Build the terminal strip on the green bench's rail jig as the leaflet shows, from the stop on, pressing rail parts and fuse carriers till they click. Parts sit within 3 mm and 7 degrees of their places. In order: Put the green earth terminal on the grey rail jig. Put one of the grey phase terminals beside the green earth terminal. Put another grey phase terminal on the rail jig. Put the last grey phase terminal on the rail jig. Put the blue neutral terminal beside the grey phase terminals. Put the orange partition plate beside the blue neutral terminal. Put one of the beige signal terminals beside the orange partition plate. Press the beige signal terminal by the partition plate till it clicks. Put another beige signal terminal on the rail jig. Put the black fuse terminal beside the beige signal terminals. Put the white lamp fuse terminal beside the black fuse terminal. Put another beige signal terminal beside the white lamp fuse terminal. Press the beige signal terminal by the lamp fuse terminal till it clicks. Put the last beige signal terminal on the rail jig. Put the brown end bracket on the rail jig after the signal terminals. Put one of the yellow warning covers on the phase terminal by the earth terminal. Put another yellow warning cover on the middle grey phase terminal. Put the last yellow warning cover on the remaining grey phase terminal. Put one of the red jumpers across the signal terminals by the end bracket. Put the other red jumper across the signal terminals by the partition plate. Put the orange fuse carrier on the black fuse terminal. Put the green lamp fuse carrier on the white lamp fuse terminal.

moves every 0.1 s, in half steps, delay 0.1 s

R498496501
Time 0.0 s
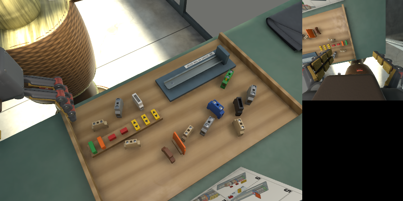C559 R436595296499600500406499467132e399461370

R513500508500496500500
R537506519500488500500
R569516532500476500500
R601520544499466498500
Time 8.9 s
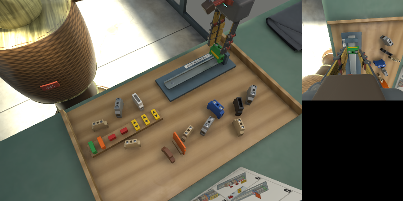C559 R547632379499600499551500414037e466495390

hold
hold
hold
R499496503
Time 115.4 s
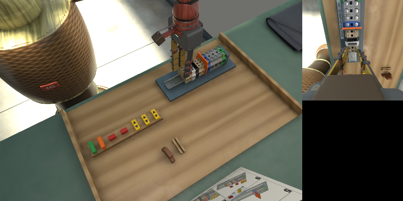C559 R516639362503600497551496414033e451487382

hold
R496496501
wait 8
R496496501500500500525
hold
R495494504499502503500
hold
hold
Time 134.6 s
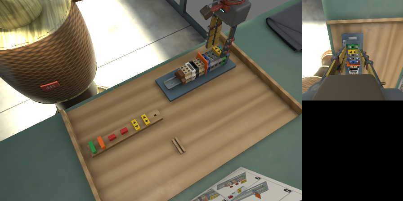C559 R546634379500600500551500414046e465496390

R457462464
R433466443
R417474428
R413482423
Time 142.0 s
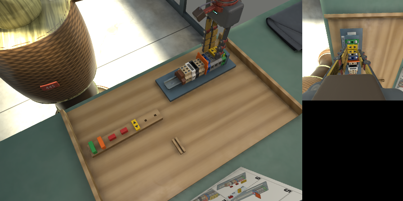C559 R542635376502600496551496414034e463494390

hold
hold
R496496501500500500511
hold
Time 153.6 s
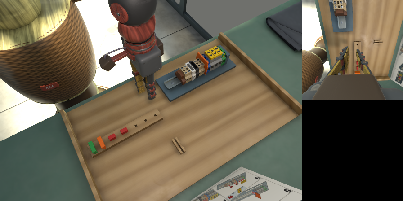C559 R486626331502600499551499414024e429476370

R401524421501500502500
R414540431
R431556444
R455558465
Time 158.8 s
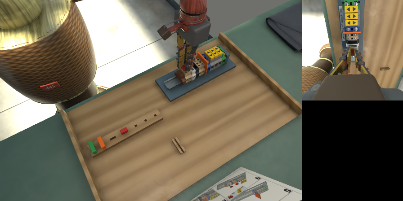C559 R519635363500600500551500414011e451486382

R498506501
R496506501
R496508501
R494512502
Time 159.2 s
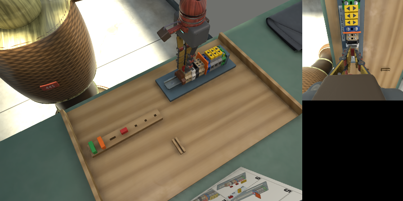C559 R518636363501600500551499414011e452487382

R494516502501500502500
R498498501500500500500
hold
hold
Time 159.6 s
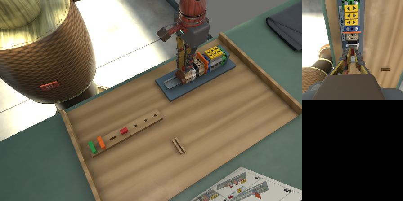C559 R519636363501600500551500414011e452487382

hold
hold
hold
R496496501501500502513
hold
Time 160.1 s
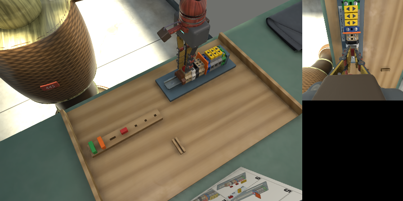C559 R519636363501600500551500414011e452487382

hold
hold
hold
hold
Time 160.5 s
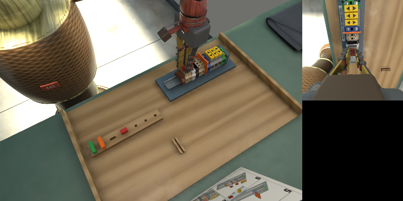C559 R519636363500600500551500414020e452487382

hold
hold
R496486499
R492464496
R479446482
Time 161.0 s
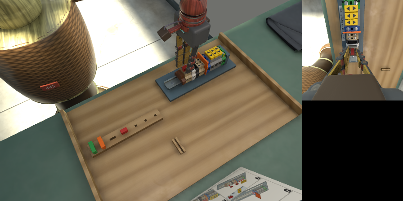C559 R518635363500600500551500414024e451486382

R451438458
R428448437
R415468422
R407488414
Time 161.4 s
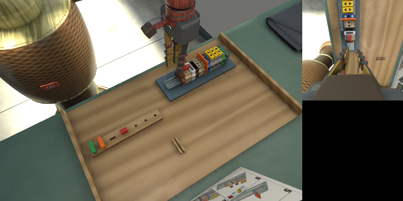C559 R508624353501600500551500414024e441479380

R405496413
R405500413
R406506415
R406516415
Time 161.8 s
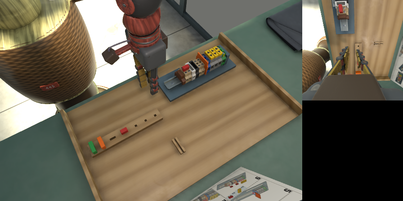C559 R488624334501600501551501414024e430475372

R408528416
R417544424
R435562443
R455570463
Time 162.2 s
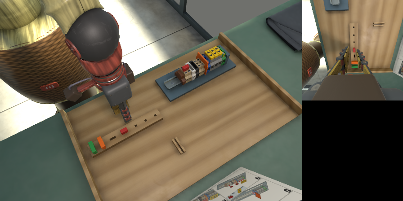C559 R471631317501600501551501414024e425477362

R476560481496500501500
R489542493
R496518499
R496502501
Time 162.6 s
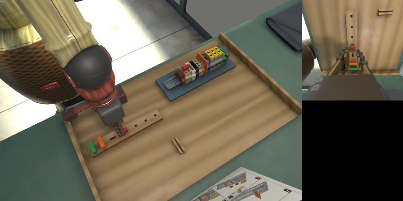C559 R467643313500600501551501414024e428484355

hold
hold
R498512501
R498526501
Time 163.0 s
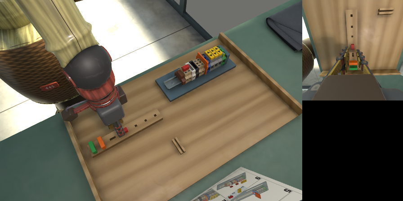C559 R466643313500600500551500414024e428484354

R498528501
R498520501500500500476
R496510501
R496504501
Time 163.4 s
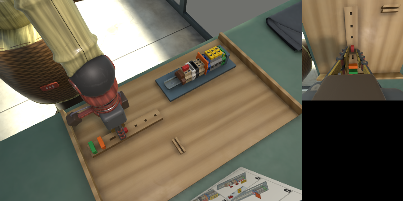C559 R466649313499600500551501414024e430488352

hold
hold
hold
hold
hold
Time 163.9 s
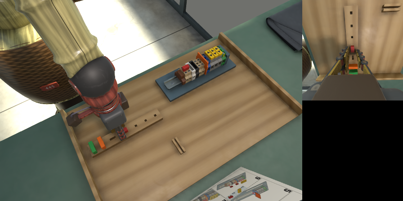C559 R466649313500600500551500414024e431488351

hold
hold
hold
hold
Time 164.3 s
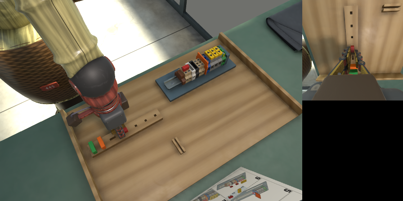C559 R466649313500600500551500414011e431488351

hold
hold
R499472503
R502444506
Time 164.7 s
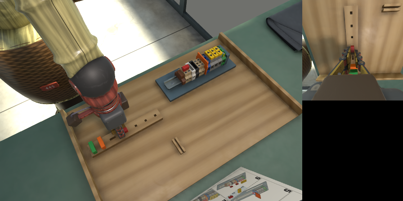C559 R466649313500600500551500414011e431488351

R512414515
R525402529
R549410548
R571434566
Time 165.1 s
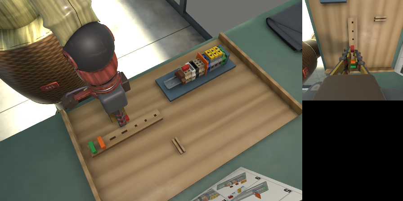C559 R471631317500600499551499414010e425479360

R585466576
R589486583
R590496584
R590498584
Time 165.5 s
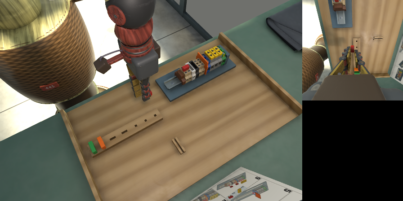C559 R489625333499600499551500414010e430476370

R590498584
R590500584
R590502584
R590506584
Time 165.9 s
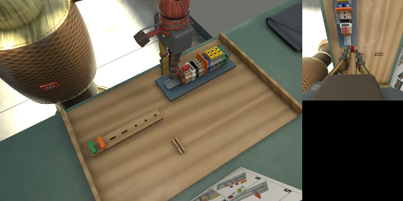C559 R508626350499600499551500414010e440479377

R584510578
R571516568
R549520548
R528522530
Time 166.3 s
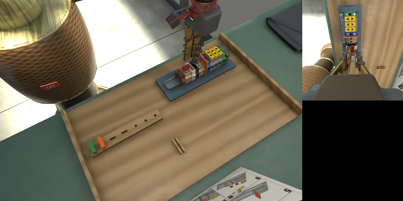C559 R525629365499600499551500414010e451484384

R512514515
R502504506
hold
hold
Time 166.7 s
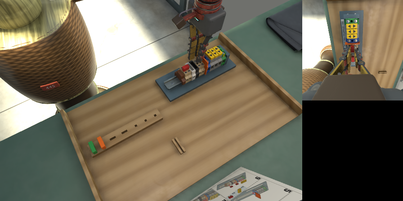C559 R527631368500600500551500414010e454487385

R498498501
R498502501
R498502501
R498502501
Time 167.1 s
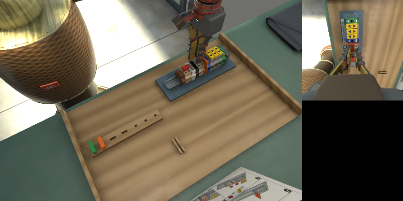C559 R527632368500600500551500414010e454487385

R499502503
R499504503
R499504503
R499506503
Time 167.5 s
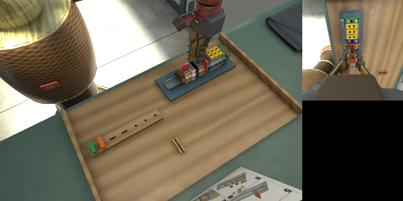C559 R528633368500600500551500414010e455488385

R498506501
R498506501
R498506501
R497506503
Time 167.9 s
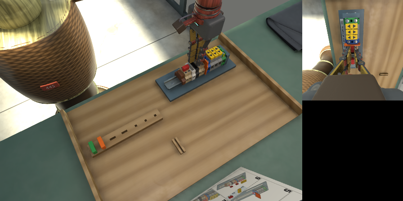C559 R528635368500600500551500414010e456489385

R497506503
R496506501
R496506501
R494510502
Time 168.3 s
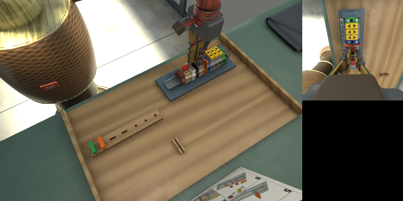C559 R528637368500600500551500414010e457490385

R494514502
R498498501
hold
hold
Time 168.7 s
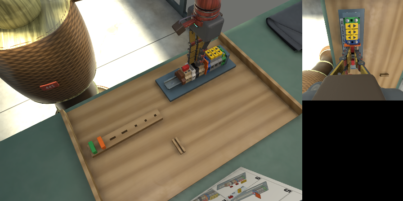C559 R528637368500600500551500414010e457490385

hold
hold
hold
R498496501
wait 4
R496496501500500500513
hold
hold
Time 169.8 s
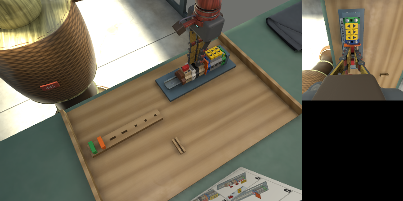C559 R528637368499600500551500414010e457490384

hold
hold
hold
hold
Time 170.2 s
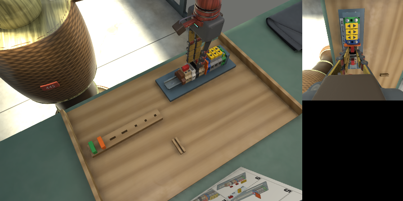C559 R528636368499600500551500414024e457490385

R499496503
R490488495
R477476483
R453470464
R426472442
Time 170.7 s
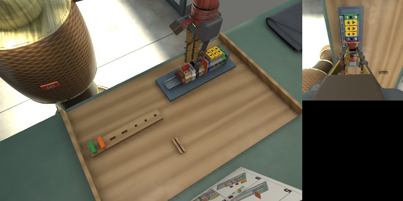C559 R525634365500600500551500414024e455488384

R407480425500500500522
R403486420
R401492419
R401496419
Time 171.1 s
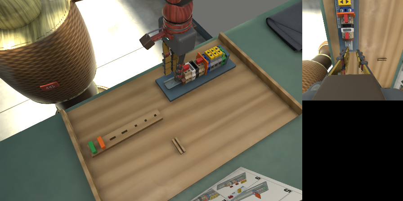C559 R506630350500600501551500414024e443482377

R401498419
R401496419
R400498417
R398500418
